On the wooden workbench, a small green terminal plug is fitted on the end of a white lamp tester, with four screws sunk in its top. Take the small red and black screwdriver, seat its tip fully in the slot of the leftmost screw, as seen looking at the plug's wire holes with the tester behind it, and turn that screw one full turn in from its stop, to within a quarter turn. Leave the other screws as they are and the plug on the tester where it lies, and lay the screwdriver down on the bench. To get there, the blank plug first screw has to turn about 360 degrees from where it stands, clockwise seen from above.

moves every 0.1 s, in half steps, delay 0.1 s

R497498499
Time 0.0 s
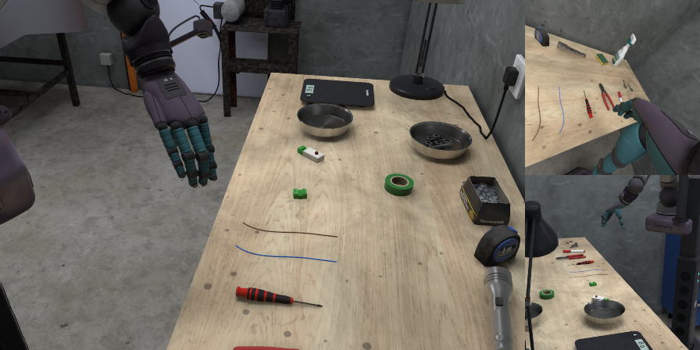C534 R474602411500600500559500419096t515488623i521606624m504606625r487607622l472604602e395490406

Rm500498500
Ri498500500m500481499r500489501l500498501
Ri496500500m500456485r500458494l502476507
Ri495500500m502444462r502436467l506446496
Rm502458456r503448447l507438468
Ri498500500m502481468r502475456l504461454
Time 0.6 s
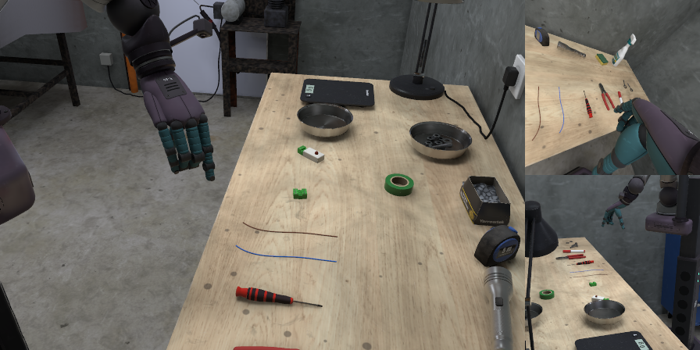C534 R473602411500600500559500419077t515488623i517605624m505553601r488551604l476564606e395490406

Rl502488462
Rm500499493
R499500498t500501500i499499500m500500495r500501495l501501494
R503500492500506500500t500511501i499489501l500500498
R510500481502518499500t500514501
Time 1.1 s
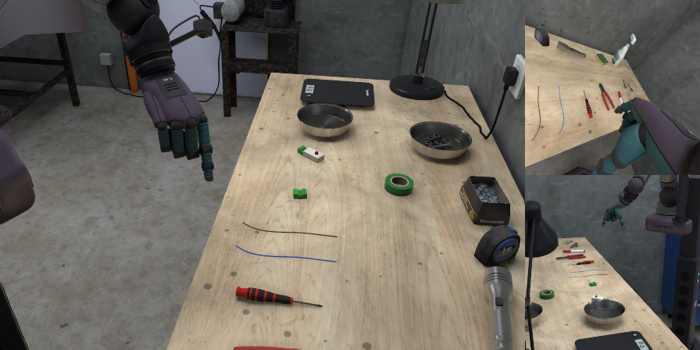C534 R474602411500600500559500419070t515489623i515604624m506544575r490540568l479539560e395490406

R522504464503534496500t500515501i500485501
R534512444503552494500t500513500i500487500
R541530431504562487500t499513500i500487500
R544552425506568481500t500513500i500488500
R542584429507568474500t500512500i500489500
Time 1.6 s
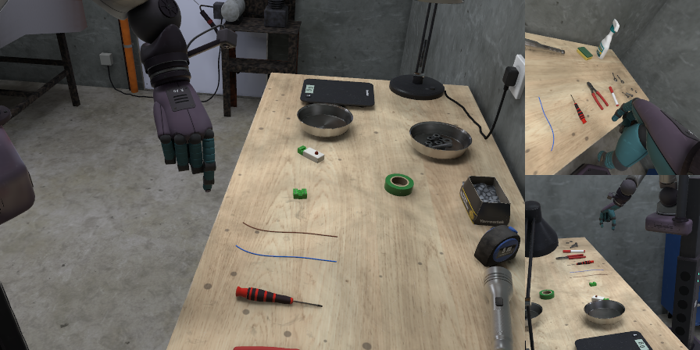C534 R479605403504600501535500406037t515511624i515582625m506544574r490540567l478539560e401492409

R536616436505566470500t501504500i501495500r500500499
R527640448503560467500t501517497i502481497m500500497r500500497l501500498
R518652461499550469500t500502500i500497500m501500500r500500499l501500500
R509638475499540473500i500499500m500500501
R503612485498528479500t499495501i499507501r500500501l500500501
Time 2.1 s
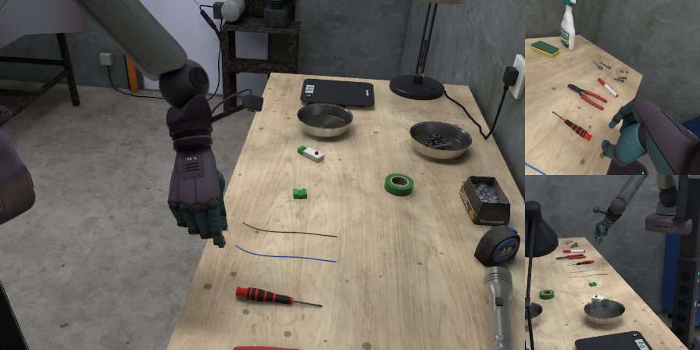C534 R487628392523597499495500400016t515525624i516567625m506543573r490540565l479539559e417506420

R500576491499518485500r500500501
R498542496
hold
hold
hold
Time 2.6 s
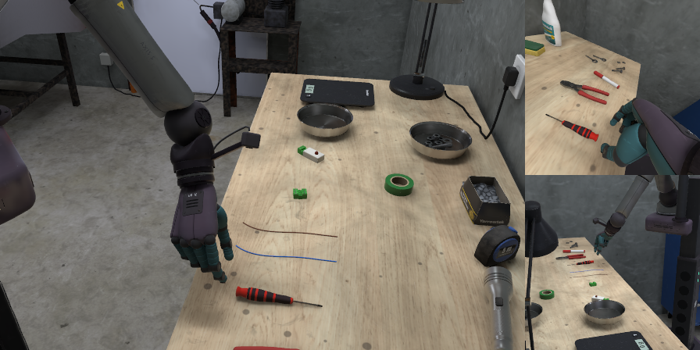C534 R487640390531595495485500401022t515521624i515572625m506544574r490540566l479539560e425518428

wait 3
R496498497
hold
hold
R497498499
hold
hold
R508510498
R518520495
R529534491
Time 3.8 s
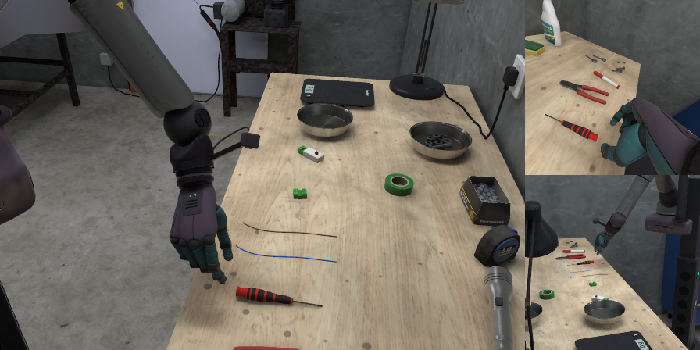C534 R487640390531595495485500401022t515521624i515572625m506544574r490540566l479539560e425519429

R536540490
R537548489
R535550493
R527546495
R519538497
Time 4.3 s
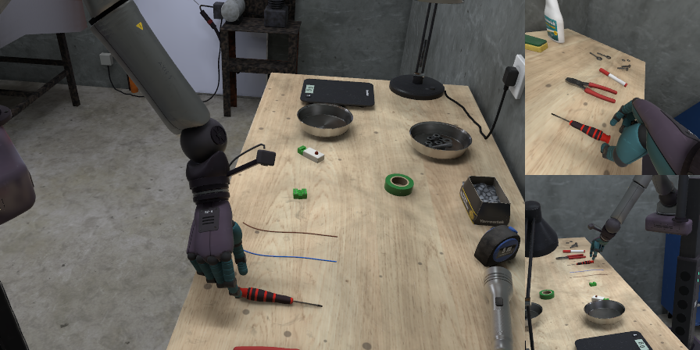C534 R494648389530595495485500401022t515521624i515572625m506544574r490540566l479539560e431527429

R510524497
hold
hold
hold
hold
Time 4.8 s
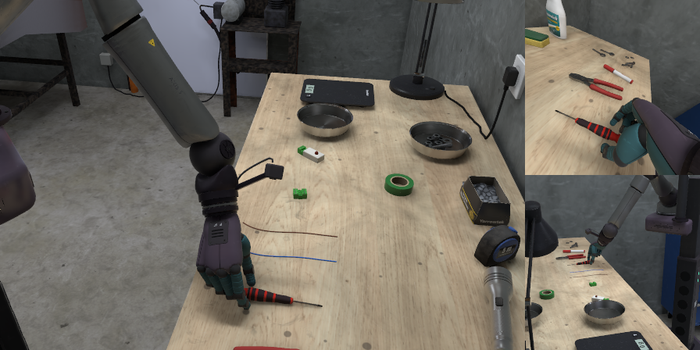C534 R497653388531595495485500401022t515521624i515572625m506544574r490540566l479539560e434532429

hold
R500502500
hold
R500504500
R497504499
R497504499
R497506499
R497498499
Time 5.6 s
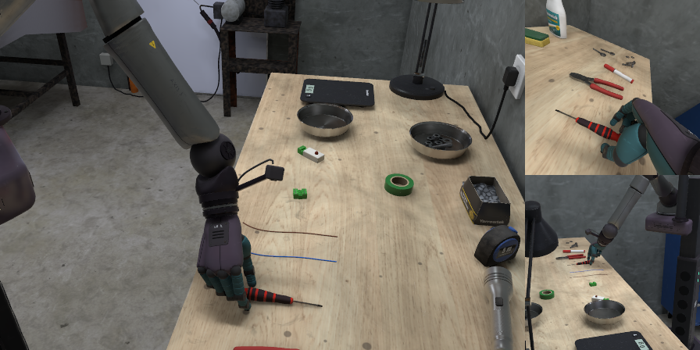C534 R497654388531595495485500401022t515521624i515572625m506544574r490540566l479539560e435532429

hold
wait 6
R498496501t500505500i500496500
hold
Rt500505500
Rt500504500i499496500
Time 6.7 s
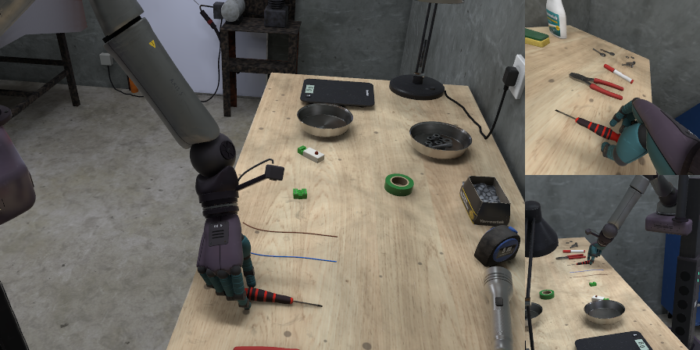C534 R497654388531595495485500401017t515524624i515570625m506544574r490540566l479539560e434532429

R499498498t500504500i499496500
Ri500496500
Rt500504500i500495500
R497498499i501495500
Rt500504500i500495500
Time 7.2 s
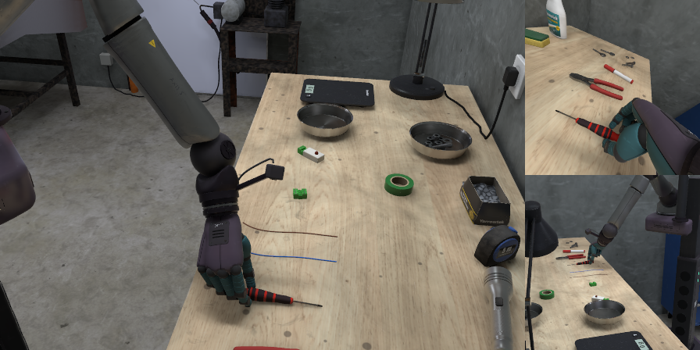C534 R497653388531595495485500401010t515530624i515565625m506543574r490540566l479539560e434532429

Rt500504500i501495500
Rt500503499i500496499
Rt501509497i502490497m500500497r500500498l500500498
Rt501515495i502485494r500500497l501500497
Rt502517494i503485494m500500497
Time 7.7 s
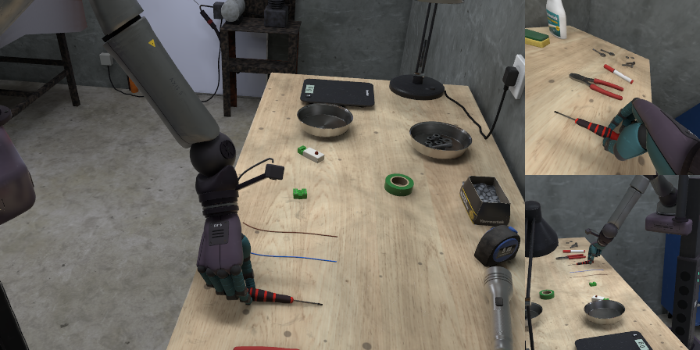C534 R497653388531595495485500401006t515532624i516561626m506544574r490540566l479539559e434532429

Rt501517494i502484494m500500497r500500497l501501497
Rm500500497r500500497
Rm500500497l500500498
Rt502516495m500500497r500500497l500500498
hold
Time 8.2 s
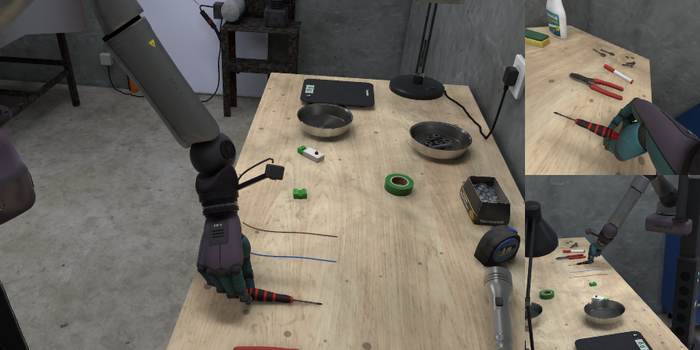C534 R497653388531595495485500401004t515533624i516560625m506544569r490540561l479540555e434532429

Rm500500497r500501497l500501498
hold
R498496501i503484494m500500497r500501498l500501498
R499482503
R499462507
R500432513m500501498r500501499l500501499
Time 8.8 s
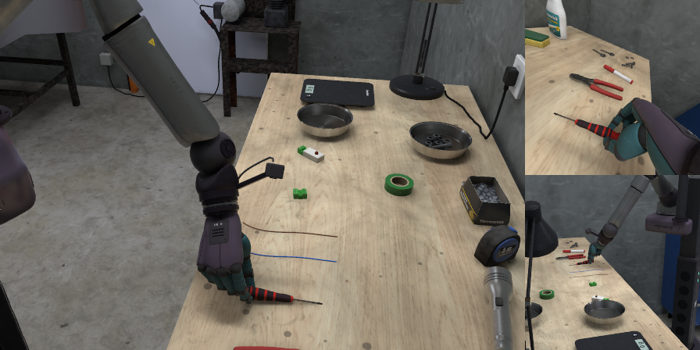C534 R497652389531595495485500401005t515533624i516560625m506544564r490541557l478541552e434531429

R503406519
R502390521500502500500
R503384523r499501499
R504382525
R504382525
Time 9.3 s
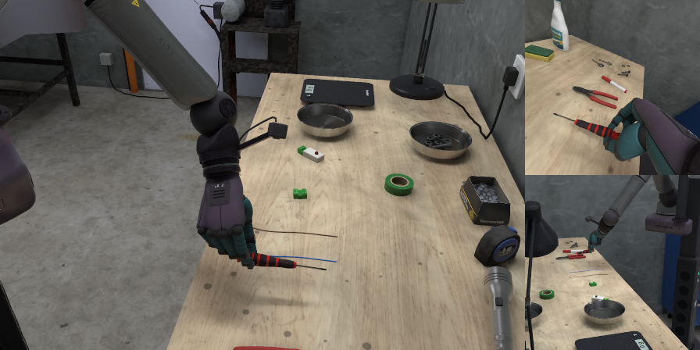C534 R498634392531595495484500401005t515533624i516560625m506545562r490542556l478542551e428520426

R504380525
R503382523
R502388521e458448472
R501402520e465458473
R500432513e476472481
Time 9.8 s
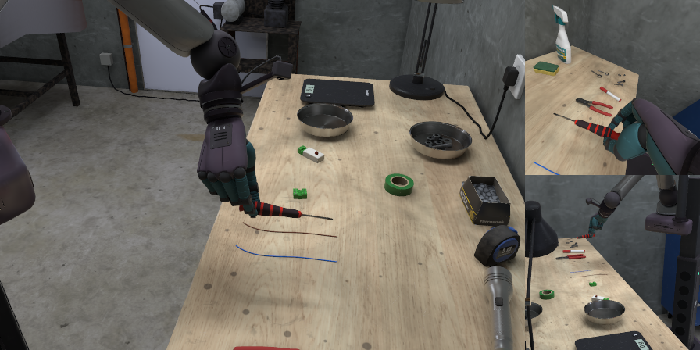C534 R499612397530595495484500401005t515533624i516560625m506545562r490542556l478542551e418508422

hold
hold
R498494501
hold
hold
hold
